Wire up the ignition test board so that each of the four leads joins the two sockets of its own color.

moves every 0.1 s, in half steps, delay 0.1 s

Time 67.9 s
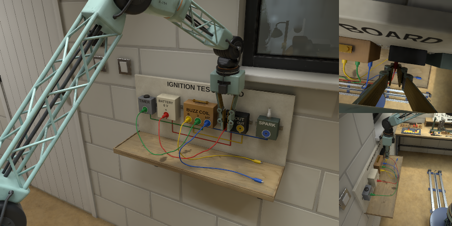C523 R554629519504600507587500451013e468495445

R508500514
hold
hold
R501500504502500499500
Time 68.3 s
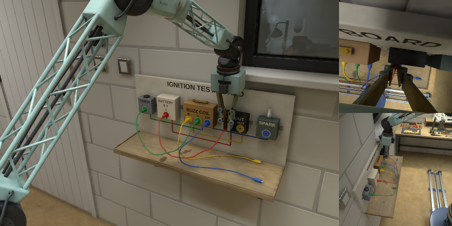C523 R555629520504600507587500450013e469496446

R499500498500500500500
R499500496
hold
hold
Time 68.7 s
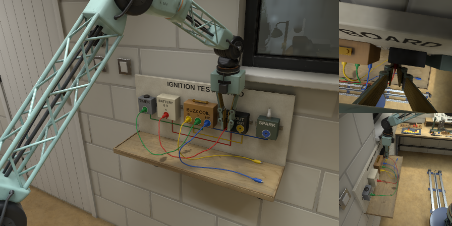C523 R555629520504600507587500450013e468495446

R500500500500500500500
hold
hold
hold
R500500500500500500510
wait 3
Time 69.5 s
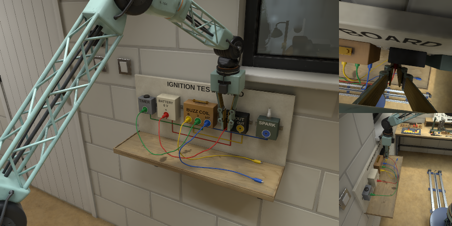C523 R555629520504600507587500450018e468495446

hold
hold
R498492494
R492472484
R485460461502500499511
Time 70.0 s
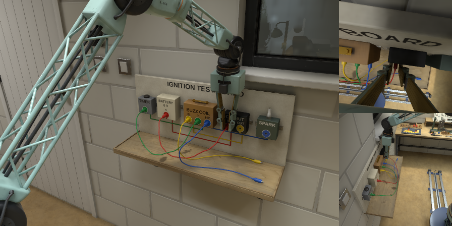C523 R554628519504600507587500450024e467494444

R478472427507500497500
R491502409512500493500
R526540422518502491500
R565570456520502490500
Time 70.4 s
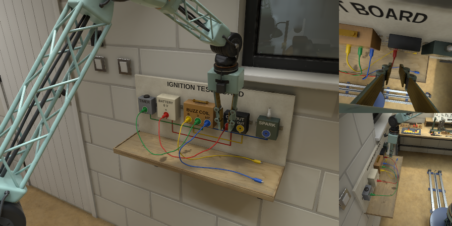C523 R552625504509599514587500450035e462484431

R589584487516500492500
R595580507515500490500
R599578518515502490500
R596580517515502490500
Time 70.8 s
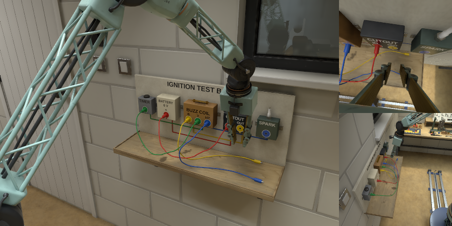C523 R569642502514596526587501450035e477494431

R585582521514502491500
R564576522511502489500
R539562524
R517542517
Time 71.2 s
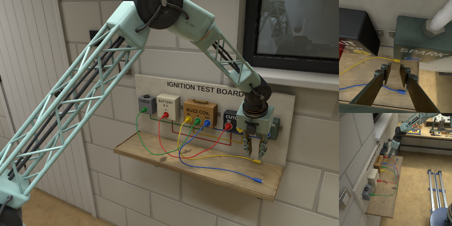C523 R585658505518593533586501449035e490506434

R504520511
R500504504501500497500
hold
hold
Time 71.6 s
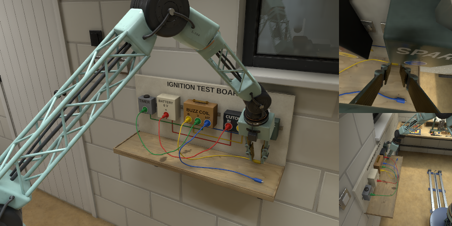C523 R586662507520592533586500449035e491508435

hold
hold
R499500503
hold
hold
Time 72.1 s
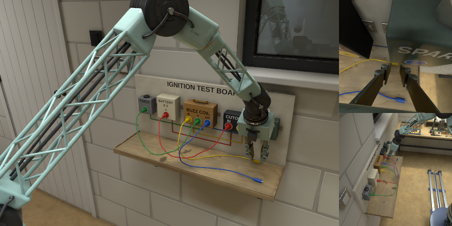C523 R586662507520592534586500449035e490508435

hold
R503512507
R505524513
R508532514501500502500
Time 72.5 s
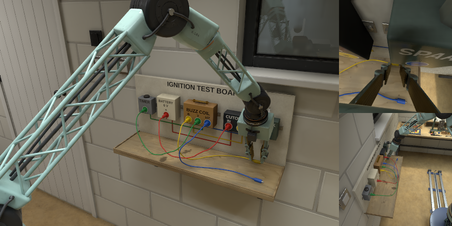C523 R587664508520592533586500449035e492509437

R506526510
R505514507
R501508504
hold
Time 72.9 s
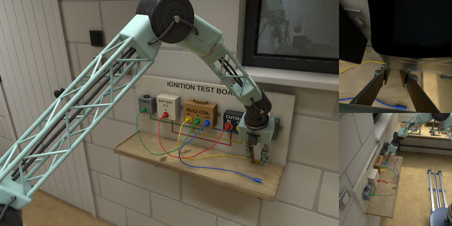C523 R588668510519592534586501449035e494512438

hold
hold
R500504500500500500490
R500504500500500500490
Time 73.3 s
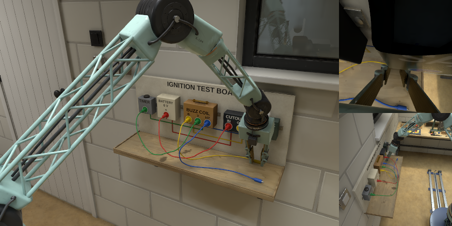C523 R588668510519592534586501449035e494512438

R500502500499500498490
R500504500499500498490
hold
hold
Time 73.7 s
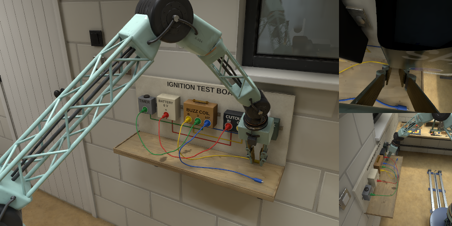C523 R588668510520592534586500449027e493512438

R500504500498500501493
R500504500498500501504
R500504500500500500500
hold
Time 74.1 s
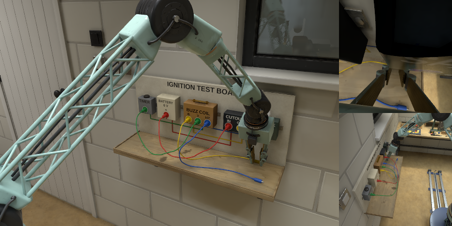C523 R588668510520592533586500449027e493512438

hold
hold
hold
R492502486496500501500
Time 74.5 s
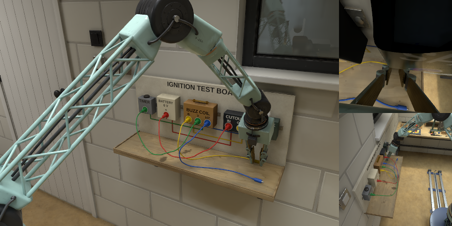C523 R588668510520592534586500449027e493512438

R482500470494500502500
R475498458493500503500
R473498452491500505500
R474498450490500506500
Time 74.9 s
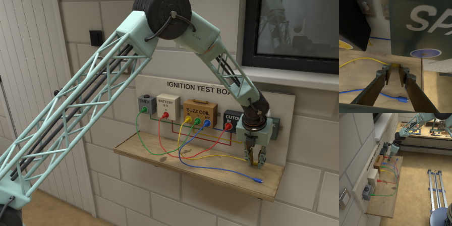C523 R583668502519593531586500449027e491509435

R474500450490500506500
R478500459491500505500
R482502469493500505510
R489502483495500504508
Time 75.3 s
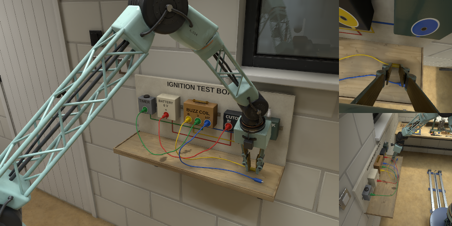C523 R579668494516595526586500448027e490505432

hold
hold
R500498500
R499480496498504501500
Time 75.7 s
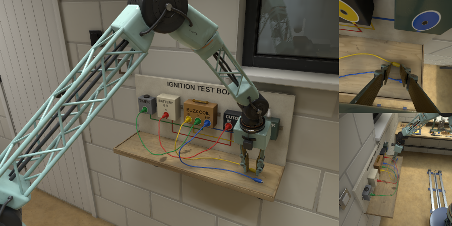C523 R578668493515596525586500449035e490505432

R495464493498512501500
R494468496496528501500
R496488501495542504500
R498502507496550506500
